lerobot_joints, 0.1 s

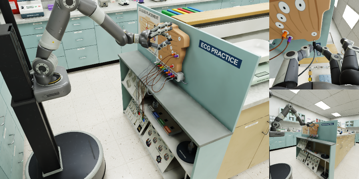R joints 17 24 20 115 57 -67 -4, 779 -143 1138, 86 -51 -4, -6 -17 98, 5, tips 0 -14 175, 30 94 176, 0 14 178, -30 96 176. Torso joints 685. Base. Camera 135 -1157 1580, 32 77 -56, 92 -39 -2
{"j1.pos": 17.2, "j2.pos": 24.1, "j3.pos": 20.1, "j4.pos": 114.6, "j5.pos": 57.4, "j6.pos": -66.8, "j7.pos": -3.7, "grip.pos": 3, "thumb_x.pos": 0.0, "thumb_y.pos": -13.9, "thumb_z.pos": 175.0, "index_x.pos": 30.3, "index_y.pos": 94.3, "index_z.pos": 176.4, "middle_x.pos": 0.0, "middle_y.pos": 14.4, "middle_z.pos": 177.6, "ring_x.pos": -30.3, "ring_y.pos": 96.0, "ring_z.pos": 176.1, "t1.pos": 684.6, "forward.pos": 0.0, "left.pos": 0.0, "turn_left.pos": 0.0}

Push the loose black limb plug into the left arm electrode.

{"j1.pos": 17.2, "j2.pos": 26.7, "j3.pos": 19.5, "j4.pos": 110.7, "j5.pos": 56.0, "j6.pos": -65.5, "j7.pos": -4.6, "grip.pos": 0, "thumb_x.pos": 0.0, "thumb_y.pos": 11.9, "thumb_z.pos": 160.8, "index_x.pos": 30.3, "index_y.pos": 94.5, "index_z.pos": 175.8, "middle_x.pos": 0.0, "middle_y.pos": -27.0, "middle_z.pos": 152.3, "ring_x.pos": -30.3, "ring_y.pos": 95.7, "ring_z.pos": 176.2, "t1.pos": 684.7, "forward.pos": 0.0, "left.pos": 0.0, "turn_left.pos": 0.0}
